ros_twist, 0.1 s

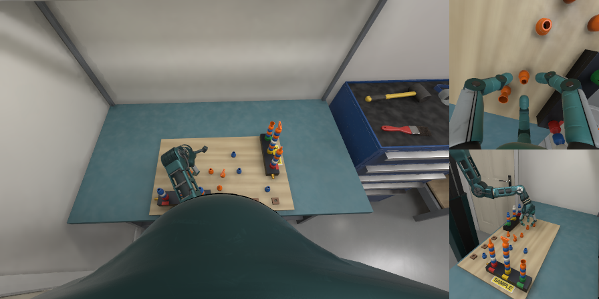R 479 142 65, 0 0 -100, -99 17 0, 47, tips 0 -32 152, 27 16 153, -28 16 152. Base. Camera 98 -4 867, 51 -3 -86, -5 -100 0

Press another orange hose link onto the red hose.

twist: {linear: {x: 0.000, y: 0.005, z: -0.150}, angular: {x: 0.00, y: 0.00, z: 0.00}}
gripper: {position: 0.035}
thumb: {thumb_x: 0.000, thumb_y: 0.056, thumb_z: 0.000}
index: {index_x: -0.049, index_y: -0.031, index_z: 0.000}
middle: {middle_x: 0.045, middle_y: -0.027, middle_z: 0.005}
cmd_vel: {linear: {x: 0.000, y: 0.000}, angular: {z: 0.00}}
